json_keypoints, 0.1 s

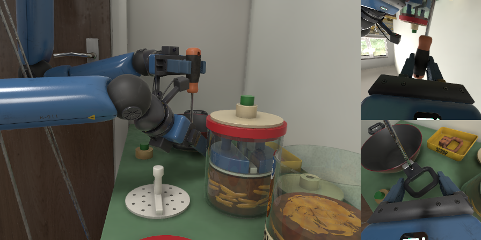R 417 -92 58, 64 51 -57, 62 -78 0, 83. L 432 -58 232, 37 -93 -2, 93 37 1, 33. Base. Camera 239 -651 252, 26 94 -23, 96 -26 3
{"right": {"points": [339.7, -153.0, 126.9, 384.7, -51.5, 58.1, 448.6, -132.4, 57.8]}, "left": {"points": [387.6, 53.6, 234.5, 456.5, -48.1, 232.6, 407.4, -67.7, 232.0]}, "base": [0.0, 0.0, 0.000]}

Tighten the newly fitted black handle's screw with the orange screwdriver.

{"right": {"points": [339.5, -153.1, 126.9, 380.2, -47.0, 58.2, 452.3, -135.3, 59.0]}, "left": {"points": [382.4, 50.6, 241.5, 441.4, -54.3, 238.3, 422.9, -62.8, 238.0]}, "base": [0.2, 0.0, 0.000]}
